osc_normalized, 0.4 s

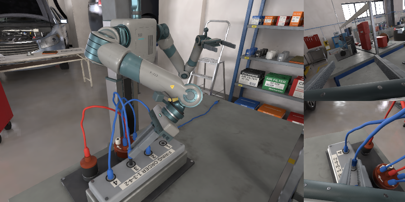R 580 -611 166, -44 -56 -71, -79 62 0, 16. L 553 270 379, 85 -52 -7, -52 -85 -10, 128. Base. Camera 913 -937 573, -55 71 -44, 79 62 1

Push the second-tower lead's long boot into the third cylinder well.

[0.004, 0.003, -0.061, 0.000, 0.000, 0.000, 0.99, 0.000, 0.000, 0.000, 0.000, 0.000, 0.000, -1.00, 0.000, 0.000, 0.000]
